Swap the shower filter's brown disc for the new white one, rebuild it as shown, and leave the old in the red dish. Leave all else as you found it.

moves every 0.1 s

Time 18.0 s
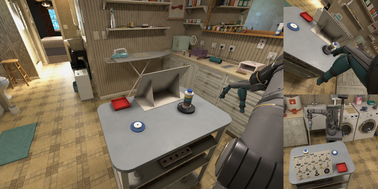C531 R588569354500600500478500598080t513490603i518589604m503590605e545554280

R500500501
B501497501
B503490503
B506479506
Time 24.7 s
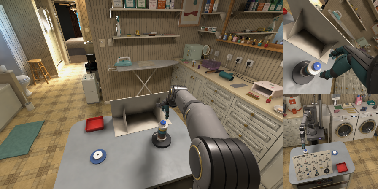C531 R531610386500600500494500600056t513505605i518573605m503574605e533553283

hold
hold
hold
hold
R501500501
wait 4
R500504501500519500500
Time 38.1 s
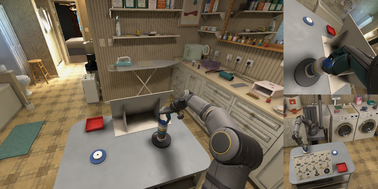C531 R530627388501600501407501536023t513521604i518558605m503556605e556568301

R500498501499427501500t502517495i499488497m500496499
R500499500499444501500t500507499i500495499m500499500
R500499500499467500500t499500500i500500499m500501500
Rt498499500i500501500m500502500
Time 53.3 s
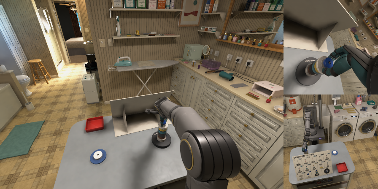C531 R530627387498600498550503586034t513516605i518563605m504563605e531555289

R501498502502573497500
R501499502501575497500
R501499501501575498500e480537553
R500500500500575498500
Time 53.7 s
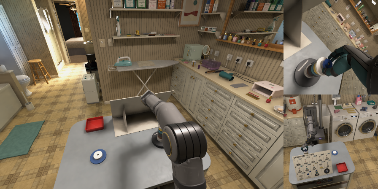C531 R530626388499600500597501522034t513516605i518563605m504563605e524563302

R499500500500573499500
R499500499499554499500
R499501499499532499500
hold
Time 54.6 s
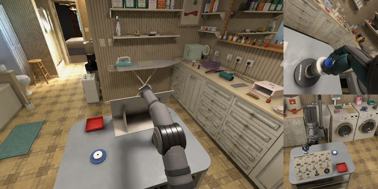C531 R530627388500600500593500464025t513521604i518559605m504558605e520579318

Rt501511497i500493498m500497499
Rt502518495i500488497m500495498
Rt502520494i500487497m500494498
R501499500500497500500t502520494i499486496m500493498
R501499500500479500500
R501499500500457500500t501520494
R501499500500438501500
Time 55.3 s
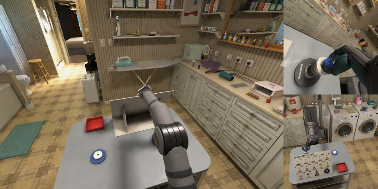C531 R530627388500600500597500474024t513521604i517558605m503558605e521574314

R501498500500429501500
R501498500500426500500
R500498500501425500500
R500499500501427500500
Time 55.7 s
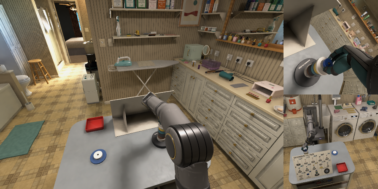C531 R530627388500600499582501557024t512521604i517558605m503557605e526559297

R500499499500429501500
R500499500500433501500e525490477
R500499500500437500500
R501499500501440500500
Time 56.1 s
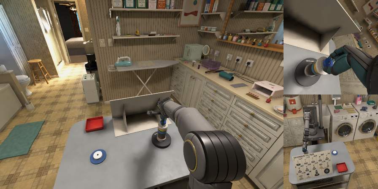C531 R530627388500600498520501598024t512522604i517559605m503558605e534555288

R501499501501440501500
R501499501501438502500
R500498501500433502500e554524524
R500498501500429502500
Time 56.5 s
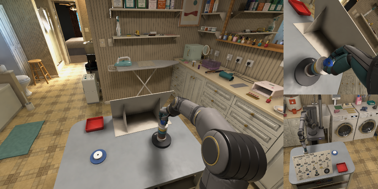C531 R530627388502600499454502589024t512522604i517559605m503558605e546558291

R500498501500426502500
R500498501500425503500
R500498501500426502500
R500498501499428502500t501518494i500488497m501494498
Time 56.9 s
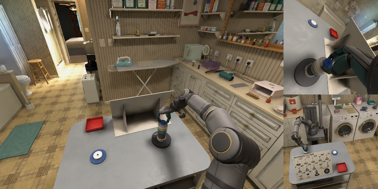C531 R530626388501600501404501526024t513521605i517558605m503557605e558573306

R500499500499444501500t500509498i500495499m500498499
R500499500499466501500t499500500i499500500m500501500
Rt499499500i499501500m500502500
R500499499499496500500t499499500i500501500m500502500
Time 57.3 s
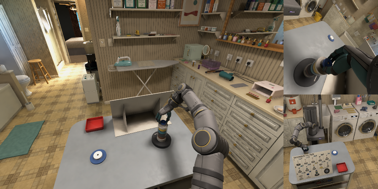C531 R530626388500600501403500478027t514519605i517560605m503558605e554586319

Rt499498500i500502500m500503500
Rt499497500i500504500m500504500
Ri500503500m500503500
Rt499497500i500501500
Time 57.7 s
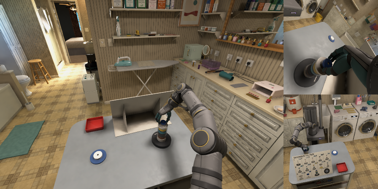C531 R530626388500600500403500477034t513517605i517564605m503562605e554587319

Rt500499500i501499500
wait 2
R500499501500522500500
R500499501500544500500
R501499500500564500500
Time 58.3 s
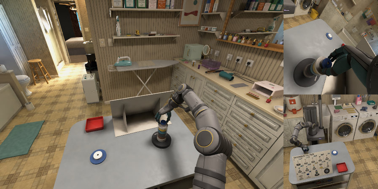C531 R530626388500600500400500494034t513516605i518563605m503563605e556582314

R501500498500572500500
R501501498500575500500
R501501499500575500500
R502501499501573500500
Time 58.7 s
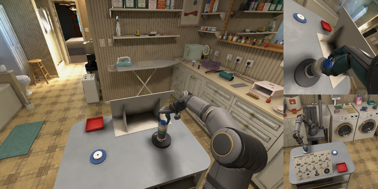C531 R530626388501600499426501567034t513516605i518562605m503563605e554564297

R502501500501570500500
R501500500501566500500
R500498500501562500500
R499497501502560500500
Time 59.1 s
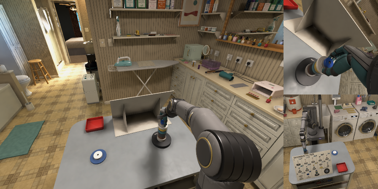C531 R530627388500600498491502600034t513516605i518562605m503563605e538555288

R500497501502562499500
R501497502502565499500
R501498502501569498500
R501498502501572498500
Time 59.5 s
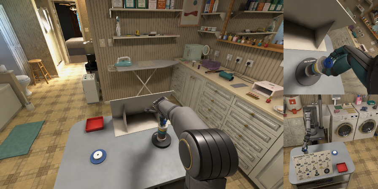C531 R530627388498600499557502582034t513516605i518562605m503563605e530556291

R501499502501575497500
R501499501500576498500e480537553
R500500501500576498500
R500500500500574498500
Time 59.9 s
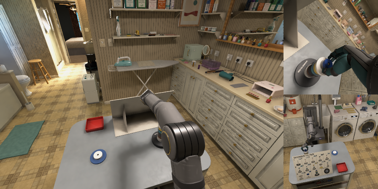C531 R531626388499600500599501514034t513516605i518562605m503563605e524566306

R499500499499556498500
R499500499499534499500
R499500498
Rt500503500i500498500m500499500
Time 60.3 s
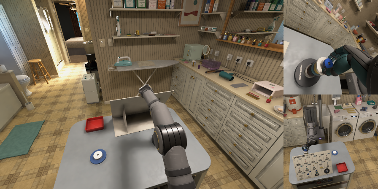C531 R530626388500600500594500465034t513516605i518562605m503563605e520578318

Rt500507500i500495500m500495500
Ri500494500
Rt500501500i500494500m500495500
Rt500504499i500498499m501500500
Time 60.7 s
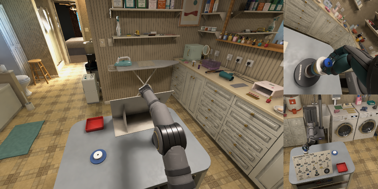C531 R530626388500600500593500464027t513518605i518559606m503558605e520579318

Rt501512497i499493498m500498499
Rt501520494i499489497m500496498
Rt502523493i499486496m500494498
R501499500500498500500t501521493
R501499500500481500500
R501499500500459500500
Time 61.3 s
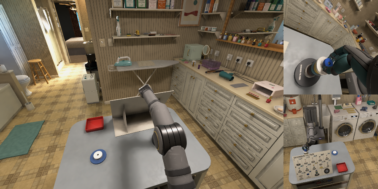C531 R530627388500600500595500468023t513522604i518558605m503557605e520578317

R501498500500439500500
R501498500500429500500
R501498500500426500500
R501498499500425501500
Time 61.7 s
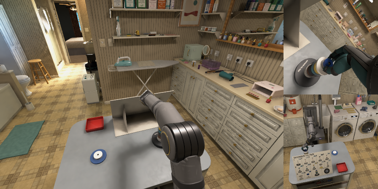C531 R530626388500600499596500527024t513521604i517558605m503557605e525562302

R501499499500427501500
R501499499500429501500
R501499500501433501500e525490475
R501499500501437501500
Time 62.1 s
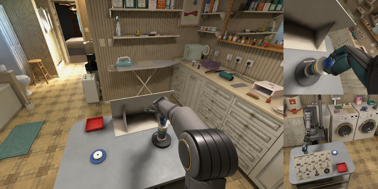C531 R530627388500600498538502592023t513522604i518558605m503558605e531555289

R501499501501440501500
R501499501501440500500
R501499502501438501500
R501498502501433502500e554523523
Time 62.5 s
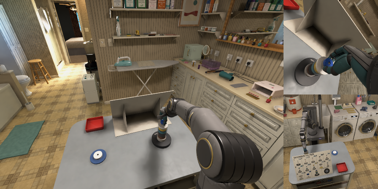C531 R530626388502600499473501596023t513522604i517558605m503558605e542556289

R500498502500429502500
R500498502500426502500
R500498502500425502500
R500498502500426502500
